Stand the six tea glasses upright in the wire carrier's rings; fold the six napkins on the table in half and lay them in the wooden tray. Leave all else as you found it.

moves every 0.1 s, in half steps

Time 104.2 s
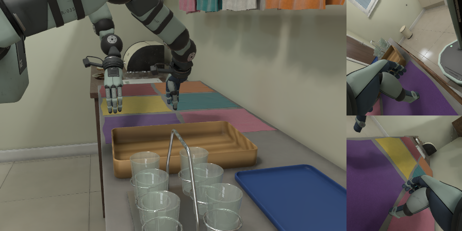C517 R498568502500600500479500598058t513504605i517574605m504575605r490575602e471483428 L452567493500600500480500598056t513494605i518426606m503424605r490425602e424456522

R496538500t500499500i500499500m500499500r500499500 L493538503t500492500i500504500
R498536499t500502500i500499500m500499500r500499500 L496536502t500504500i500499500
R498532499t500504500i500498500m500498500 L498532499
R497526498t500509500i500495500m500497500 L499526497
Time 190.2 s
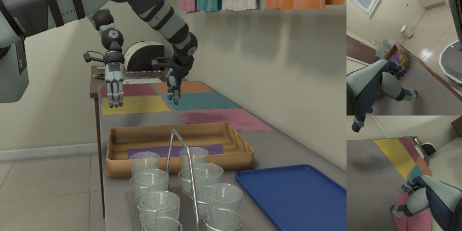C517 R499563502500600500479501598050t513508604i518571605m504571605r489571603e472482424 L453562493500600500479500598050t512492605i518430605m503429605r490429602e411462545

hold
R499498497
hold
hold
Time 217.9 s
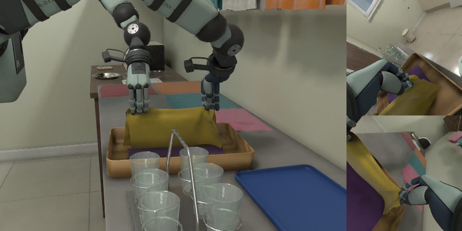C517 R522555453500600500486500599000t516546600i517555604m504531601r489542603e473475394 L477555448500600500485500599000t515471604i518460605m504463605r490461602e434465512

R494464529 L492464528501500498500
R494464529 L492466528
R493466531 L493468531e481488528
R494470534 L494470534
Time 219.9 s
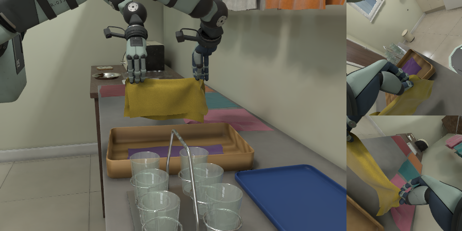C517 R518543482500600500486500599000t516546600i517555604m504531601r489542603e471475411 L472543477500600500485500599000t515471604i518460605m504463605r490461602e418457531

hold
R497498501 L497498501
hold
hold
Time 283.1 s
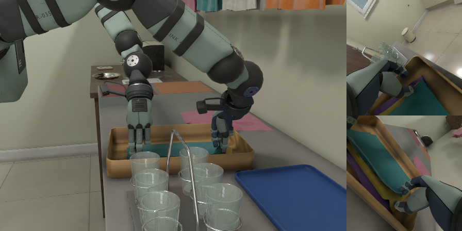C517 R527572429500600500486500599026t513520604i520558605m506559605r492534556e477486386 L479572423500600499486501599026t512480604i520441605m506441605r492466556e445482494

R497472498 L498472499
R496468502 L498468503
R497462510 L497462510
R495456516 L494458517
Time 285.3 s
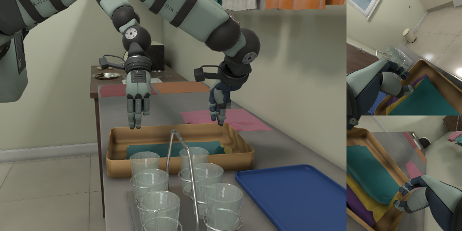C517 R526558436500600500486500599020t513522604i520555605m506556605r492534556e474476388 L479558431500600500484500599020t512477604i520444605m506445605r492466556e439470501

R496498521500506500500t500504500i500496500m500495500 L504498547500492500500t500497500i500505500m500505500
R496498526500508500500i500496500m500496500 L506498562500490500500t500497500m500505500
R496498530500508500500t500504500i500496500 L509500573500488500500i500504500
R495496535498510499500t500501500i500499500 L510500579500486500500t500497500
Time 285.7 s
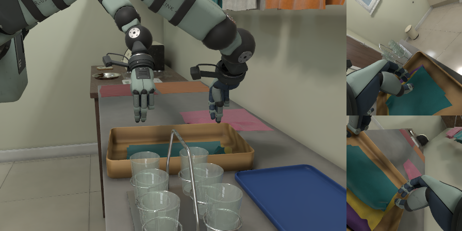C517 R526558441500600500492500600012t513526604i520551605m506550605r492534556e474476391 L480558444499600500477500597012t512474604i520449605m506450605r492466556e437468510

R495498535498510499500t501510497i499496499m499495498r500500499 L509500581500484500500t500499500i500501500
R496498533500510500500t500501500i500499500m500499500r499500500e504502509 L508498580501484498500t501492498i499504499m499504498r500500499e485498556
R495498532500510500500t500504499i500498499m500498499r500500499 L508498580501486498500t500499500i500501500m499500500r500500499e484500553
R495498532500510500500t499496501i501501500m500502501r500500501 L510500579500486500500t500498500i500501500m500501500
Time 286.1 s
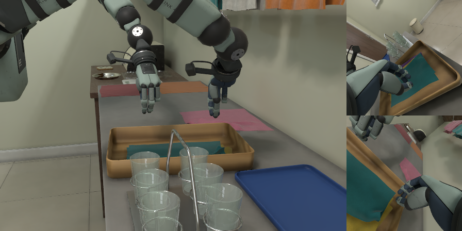C517 R525558447499600500498500600005t513531603i520549605m505548604r491534555e473475393 L482558459500600500467500595005t513470603i519451605m505452604r492466555e433467521

R496498533501510498500t499500500i500500501m499500500r501500500 L510500579500486500500t501491497i500505498m500504498r500500498
R495498535501510498500t500507498i499497499m500497499r500500499 L510500579500486500500t500501500i500499500m500499500r500500501
R495498535500510500500t502515494i498492497m500493496r500500497 L510500579500486500500t499503501
R496500537500512500500t500497501i500501500m500502501r500500501 L513500578500484500500
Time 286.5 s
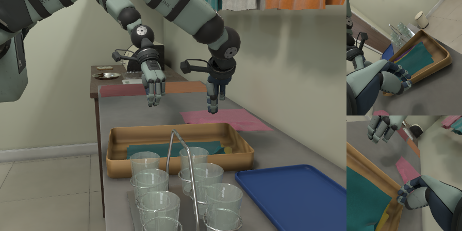C517 R525558455500600500507500600000t513536602i519545604m505545603r492534554e473474397 L485559478500600499456500590004t513469603i519452605m505452604r492466555e429467531

R497502540500512500500r500500501 L516502578501484498500
R495504544500514500500t499492503 L520504578501484498500
R494504548500516500500 L521504576502482501500
R494506552501516498500 L525506574502480501500
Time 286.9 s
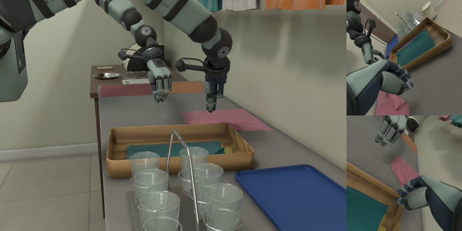C517 R524559465499600500517500598007t512529604i520549605m505549605r492534555e473474403 L489560495500600500445500584008t512471604i519451605m505451605r492466556e425468538

R495508558501516498500 L529508572500480500500
R494510560498518499500 L532510571500480500500
R495510562498520499500 L535510570500480500500
R495512565501522498500 L535510570500480500500
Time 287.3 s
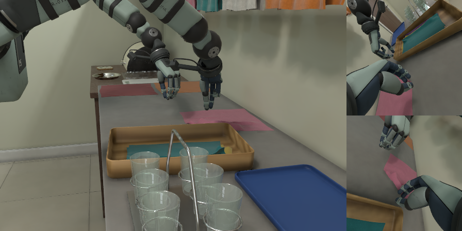C517 R523561478500600499530501595008t512529604i520549605m505550605r492534555e473476412 L496562511500600500433500575008t512471604i519451605m505451605r492466556e424472542

R494514567501522498500 L537510567501478498500
R493514569500522500500 L538510565501478498500
R494512567500520500500 L537512567500478500500
R494510560501518498500 L532510559500482500500
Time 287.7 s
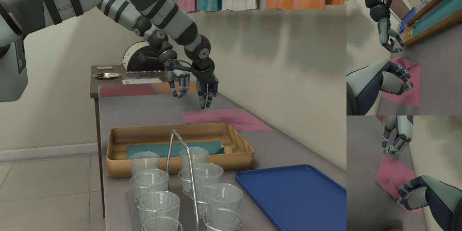C517 R523564493499600499545501589008t512529604i520549605m505550605r492534555e471480424 L504565526500600500422500563008t512471604i519451605m505451605r492466556e426478545

R496510549501516498500 L526508549500484500500
R494506536501512498500 L520504536501488498500
R494504525500508500500 L513502524501490498500
R497500512500506500500 L507500511
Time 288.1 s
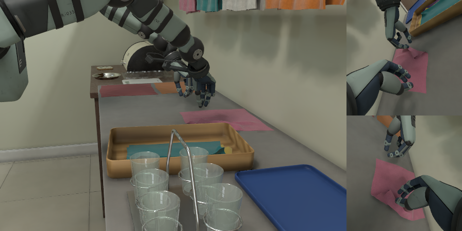C517 R522566501500600499553501585008t512529604i520549605m505550605r492534555e469484431 L508566534500600500417500556008t512471604i519451605m505451605r492466556e427482546

hold
hold
hold
hold
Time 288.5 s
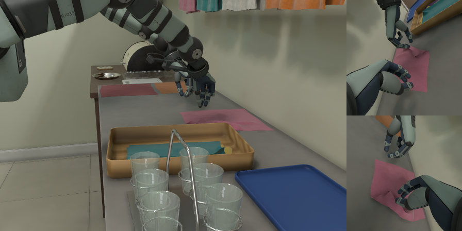C517 R522567502500600499555501584008t512529604i520549605m505550605r492534555e469484432 L509567535500600500416500555008t512471604i519451605m505451605r492466556e427482546

hold
R500500496
R501500494 L499498495
R500500493 L500496493
R499498495
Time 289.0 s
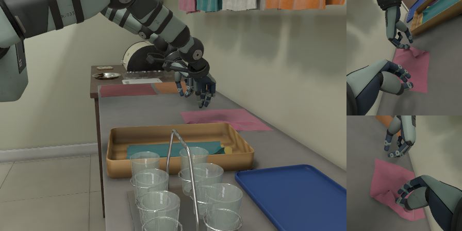C517 R522567502499600499555501584008t512529604i520549605m505550605r492534555e469485432 L509567535500600500416500555008t512471604i519451605m505451605r492466556e428482546

hold
hold
R498502499501504498500 L498502499
R500504500501510498500 L498506499
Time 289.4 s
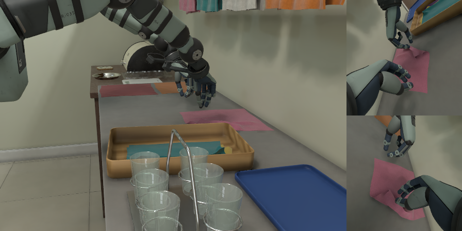C517 R522567502500600500556500583008t512529604i520549605m505550605r492534555e469484432 L509567535500600500416500555008t512471604i519451605m505451605r492466556e428482546

R500508500500516500500 L499508497
R502510501500520500500 L499510497
R503514502503526499500 L499514497
R505516503503530499500 L498520499
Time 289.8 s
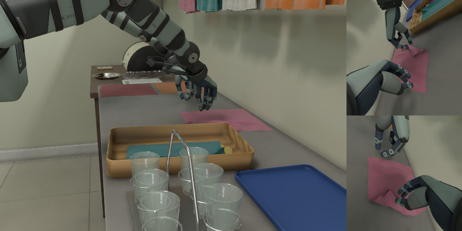C517 R523570503500600500570500572008t512529604i520549605m505550605r492534555e468486434 L509570535500600500416500555008t512471604i519451605m505451605r492466556e429484546

R505524503501530498500 L498528499
R503530502500526500500 L500536500
R503530499500516500500 L501536498
R501526498 L499532497
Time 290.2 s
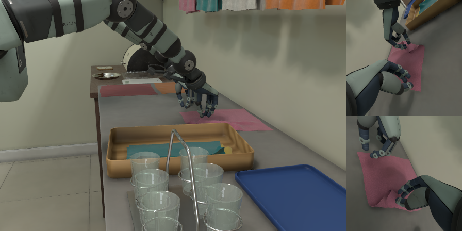C517 R524576504500600500580500561008t512529604i520549605m505550605r492534555e467491439 L510577535500600500416500555008t512471604i519451605m505451605r492466556e431489545

R499520497 L498524496
R497512498 L498516496
R497506498
hold
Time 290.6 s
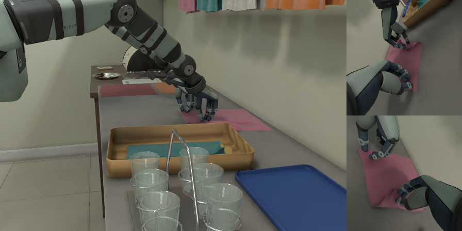C517 R524579504500600500580500560008t512529604i520549605m505550605r492534555e467494439 L510581535500600500416500555008t512471604i519451605m505451605r492466556e431492545

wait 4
R498500496 L497500498
L497502498
R498502496 L498504499
R499502497 L499502497
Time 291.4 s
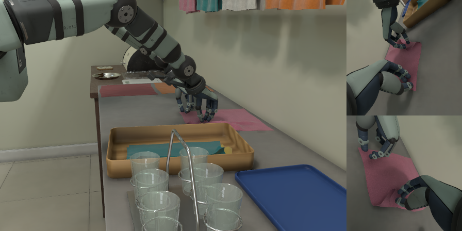C517 R524580504500600500580500560008t512529604i520549605m505550605r492534555e467494439 L510581535500600500416500555008t512471604i519451605m505451605r492466556e432492545

R499502497 L498502496
R497502498 L498502496
R497502498 L498502499
R498502496 L498502499
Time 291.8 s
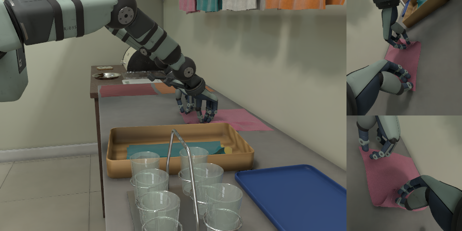C517 R524581504500600500580500560008t512529604i520549605m505550605r492534555e467495439 L510582535500600500416500555008t512471604i519451605m505451605r492466556e432493545

R499502497 L498504499
hold
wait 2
R499500497 Lt500500501
R499502497
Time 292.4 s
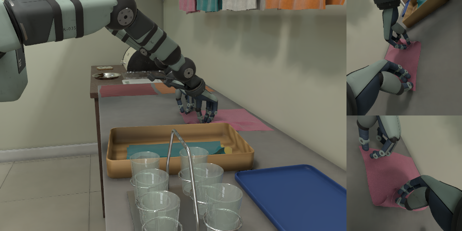C517 R524581504500600500580500560008t512529604i520549605m505550605r492534555e467496440 L510582535500600500416500555008t513471604i519451605m505451605r492466556e432493545

L497502498
R499502497
R499504497 L498502499
hold
L499502497t501501500
Rt500501500
hold
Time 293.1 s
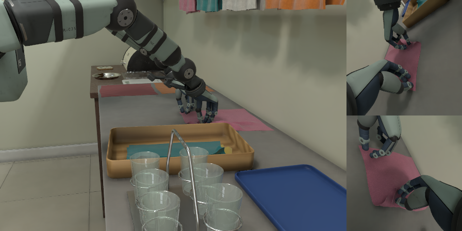C517 R525581504500600500580500560008t513528605i520549605m505549605r492534555e467496440 L510582535500600500416500555007t512471605i519451605m505451605r492466556e432493545

hold
R496502495
R495502492500496500500 L498502499
R495504490500490500500 L496502500
R492502486500486500500 L495502501t501500499
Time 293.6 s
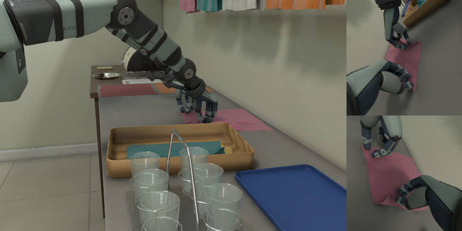C517 R524582503500600501578500563006t513531604i520549605m505550605r492534555e468495439 L510582535500600500416500555007t513470605i519451605m505451605r492466556e432493545

R490502482500482500500m501500500 L493502503
R489502479500478500500 L492502505t500502500
R487502476500474500500t499498500 L491502506
R487502476499474502500 L490502505501498503500t500499500i500502500m500501500
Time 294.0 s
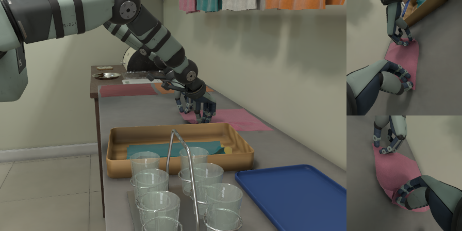C517 R522581500501600501567499574007t513530604i520550605m506550605r492534555e470492434 L509582536501600500416501555007t513470604i520450605m505451605r492466556e431493546

R486504477499474502500t500498500i501500500 L490502505t500492498i500505499m500504499r500500498
R486504477499474502500 L491502506t501486495i499508497m500506497
R486504477499474502500 L490504508t499503501i500501500m500498501r500500501
R486504477497474501500 L491502506r500500501
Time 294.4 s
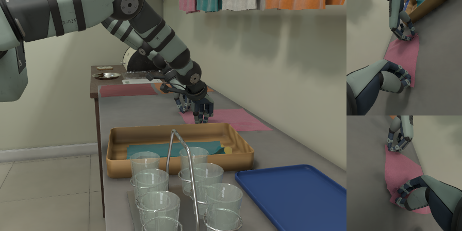C517 R520581496500600500552500586009t513529604i521550605m506550605r492534555e472490429 L507582537500600500416500554000t514463602i520453604m505454603r492466554e430492547

R485504475498474499500m499499499 L491502506i500497501
R485504475500474500500i499499500 L491504506i500498500
R487504476499474502500m499499500 L491504506i500499500
R484504476499474502500i499497500 L489504507
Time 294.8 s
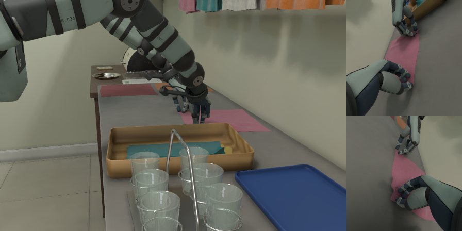C517 R518581492501600500535499594010t513529604i520553606m505549605r492534555e473489426 L506582538500600500416500554009t512471604i520449606m505449606r492466555e430492548

R479506478499476502500 L483504508m501501500
R476506478497480501500i499494498 L478504505i500501500
R472506481496484502500i499492498m501500500 L475504503i500501500m500503499
R471506482497490501500i499491497 L471504501i500501500m500504499
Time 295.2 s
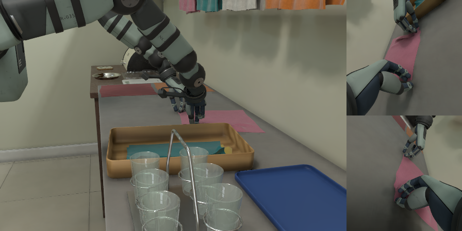C517 R513581488500600500520500598009t513529604i520552606m505549605r492534555e474487423 L503582539500600500416500554010t512471604i520449606m506448606r492466555e428490549

R472504488499494502500i499493498 L469502500m499504499
R472500492 L471502498m499504499
R471500494i500501500m500501500 L472502497
R471502494i501504501 L470502496m500499500
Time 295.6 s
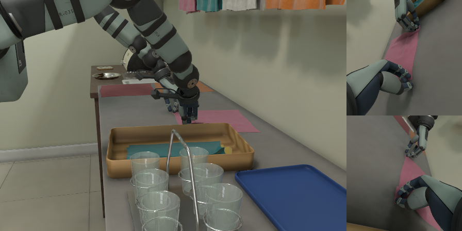C517 R508582486500600500518500598006t512529604i519545604m506549605r492534555e473484422 L498582539500600500416500554008t512471604i520450606m505452605r492466555e424487551

R471502494 L468502495i500501499
R471500494t501500501 L468502495
R470502496500500500500i500502501 L470502496
R471502494i500502501m499501501 L472500497
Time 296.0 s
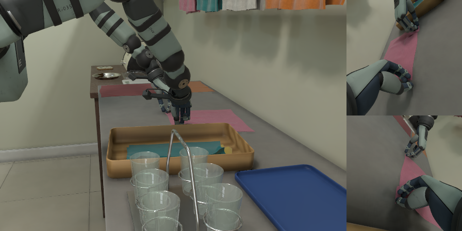C517 R502582486500600500518500598006t512530604i520548605m506550605r492534555e472481422 L492582538499600500416500554007t512471604i520451605m505451605r492466555e421485553

R471502494i500502501 L470502496
R471502494t501498500 L471502494
R471504494i501502500 L473502495i500500501
R475502494m501500500 L476502497t501502501
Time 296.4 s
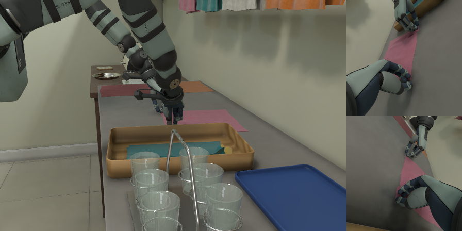C517 R497581485500600500518500598007t513530604i520549605m505550605r492534555e471478422 L486582537500600500416500554007t512470604i520450605m505451605r492466555e418483555

R480502495 L480502497
R485502498 L483502497
R489502498i500501501m501500500 L488502497t500499500
hold
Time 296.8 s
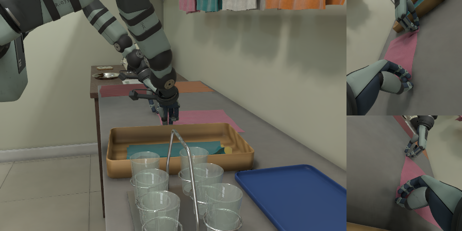C517 R494581484500600500518500598008t513529604i520550605m506550605r492534555e470477422 L483582537500600500416500554008t513471605i520450606m505451605r492466555e417482555

Rt499500500
Rm499500500
hold
R495502497 L494504499t500500499
R490502497 L489502498
R484502495 L483502497i500501499
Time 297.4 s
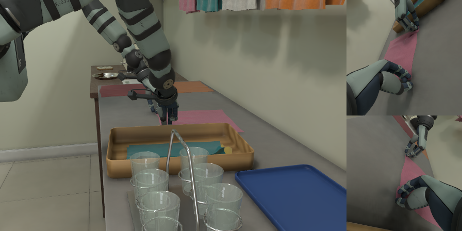C517 R493581484500600500518500598009t512529604i520550606m505550605r492534555e470477422 L482582537499600500416500554008t513471604i520450606m505451605r492466555e416481556

R477502495 L479502496
R473502495 L473502495
R467502492 L466502494t500500501
R463502492 L463500492
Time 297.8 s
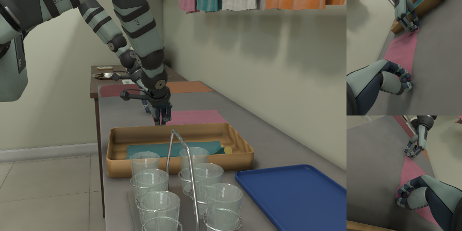C517 R487581483500600500518500598009t512529604i520550606m505550605r492534555e469475422 L477582536499600500416500554006t512470604i520451605m505451605r492466555e413480557

R463502492i501501500 L463502492
R463502492 L464502494
R463502492 L462502493t501503500
R463502492 L462502493t501504501i500500501
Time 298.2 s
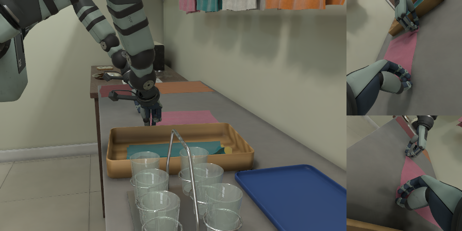C517 R480581482500600500518500598009t512529604i520550605m505550605r492534555e468473423 L469582534499600500416500554006t512469604i520451605m505451605r492466555e409478559

R463502492i500500499 L462502493i500499501
R466502491i500500499 L462502493t501503501
R466502491i499500500 L462504493
R465502493t501500500 L463504492503500499500
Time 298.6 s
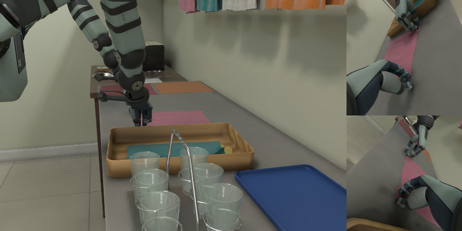C517 R473581480500600500518500598008t511529604i520550605m505550605r492534555e466471423 L462582533500600500416500554009t513472605i520450606m505451605r492466555e404477560

R463502492 L462502493t500501500
R463502492 L462502493i500501500
R463502492i501500501 L462504493
R463502492t501499501m501500501 L462502493t500499499i500501499
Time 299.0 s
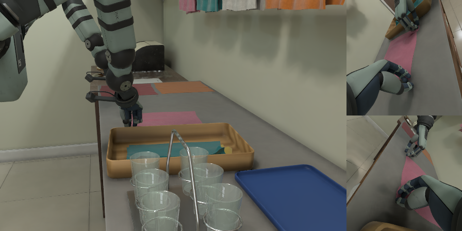C517 R466581479500600500518500598008t512529604i519549605m505550605r492534555e465469425 L455582532501600500416500554009t513472605i520450606m505451605r492466555e400476562

R463502492 L460502492t500499500
R463502492 L462502493i500501499
R463502492 L464502494
R466502491t500500499m499501499 L466502494
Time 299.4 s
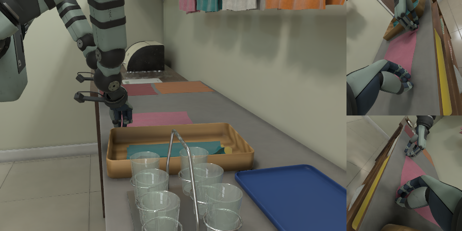C517 R460581477500600500518500598008t513529605i520549606m506549606r492534555e463468426 L449582531500600500416500554008t513471605i520451605m505451605r492466555e395475563

R470502491 L469502493
R476502493 L475502494
R482502496i501501500 L482502496
R488502497m500500501 L488502497t501503501i500500501
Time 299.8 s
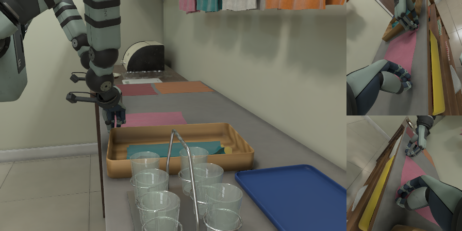C517 R454581476500600500518500598008t513529604i520549605m505550605r492534555e462468427 L444582529500600500416500555005t512469604i520451605m505451605r492466555e392475564

hold
Ri500502500 Lt501504501
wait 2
R497492498t500496501i500506500m501504500 L497492498t501506500i501496500m500497500
R498482499t500493501i500511500m501509500 L497480498t501510500i501492500m500493500
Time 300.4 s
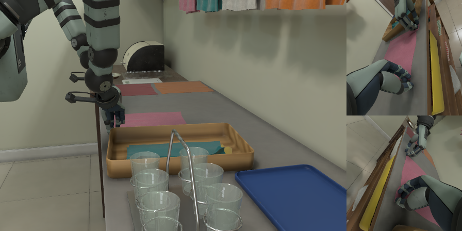C517 R454581476500600499518501598010t513528604i520551605m505551605r492534555e462467428 L443582529500600500416500554010t513473605i520450606m505450605r492466555e391474564

R502468501501498498500t500490501i500511500m501511500 L499466497500502500500t500510499i500489499m500491500
R510462503t500489500i500510500m500511500 L499458495500504500500t499509500i500489500m500489501
R530466512502494501500t500490500i500507500m500508500 L500462488500510500500t499508500i500490500m500490500
R552476522502488501500 L503474483500516500500i500494500
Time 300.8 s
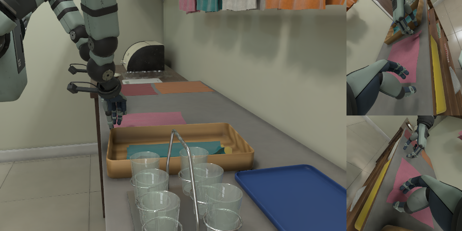C517 R456575477500600500517500599033t513518605i520563605m506563605r492534555e459462424 L443575529500600500417500556031t513483605i520439605m505439605r492466555e388468560

R562486529500486500500 L510484480500518500500
R566490531500486500500 L510490480500520500500
R563490531500486500500 L505490480500520500500
R561490530500486500500 L504490479500520500500
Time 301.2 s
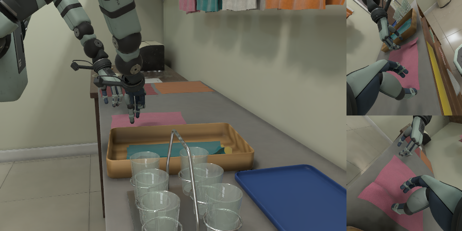C517 R471572485500600500505500600040t513513605i520566605m506566605r492534555e462465422 L445572525500600500427500569040t512487605i520434605m505435605r492466555e391466558

R561490530500486500500 L507492474500520500500
R560492532500486500500 L509494470500522500500
R559496534501486498500 L510496464500526500500
R557498537501486498500 L513498459500530500500
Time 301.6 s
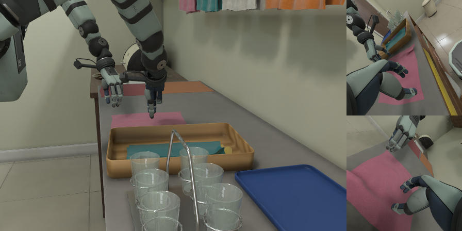C517 R484570492500600500494500600040t513513605i520566605m506566605r492534555e466471425 L447570519500600500440500580040t512487605i520434605m505435605r492466555e397465556

R550500537500488500500 L516500454500532500500
R544502536500490500500 L516502451500532500500
R542504535502490501500 L514504450500532500500
R540502534503490499500 L514502450500530500500
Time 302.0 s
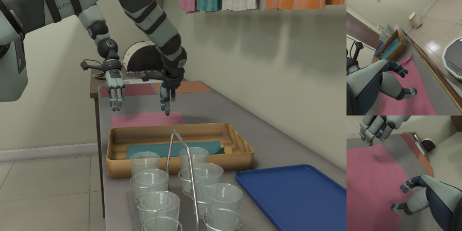C517 R495571501499600500485500599040t513513605i520566605m506566605r492534555e469481429 L451571509499600500461500592040t512487605i520434605m505435605r492466555e408465551

R535502531501490498500 L514502454500526500500
R529502525500492500500 L511502462500522500500
R520500517500496500500 L508502472498518499500
R513500513501498498500 L504500479498512499500
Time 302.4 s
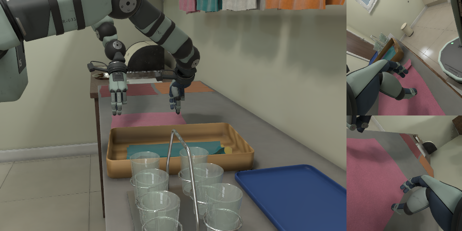C517 R501572506499600500480500598040t513513605i520566605m506566605r492534555e470490433 L454572502499600500476500597040t512487605i520434605m505435605r492466555e416466545

R506500506501498498500 L500500488501506498500
hold
hold
hold
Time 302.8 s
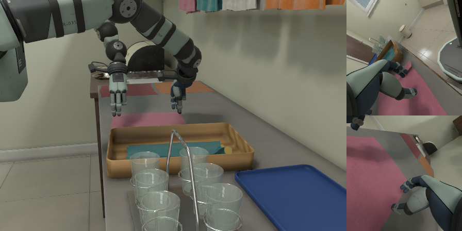C517 R502572508500600500479500598040t513513605i520566605m506566605r492534555e470492434 L454572500500600500480500598040t512487605i520434605m505435605r492466555e417466544

R499504497 L500504500
R499510497500502500500 L500510500
R499518497 L501518498500502500500
R501522498500502500500 L501524498
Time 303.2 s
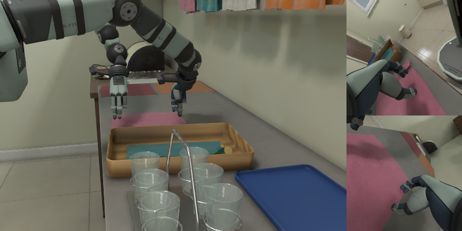C517 R503575508500600500480500598040t513513605i520566605m506566605r492534555e470493434 L455575500500600500481500598040t512487605i520434605m505435605r492466555e418468545

R498524499500504500500 L503526499500502500500
R498524499 L503524499
R498518499 L500518500
R499514497500502500500 L500514500
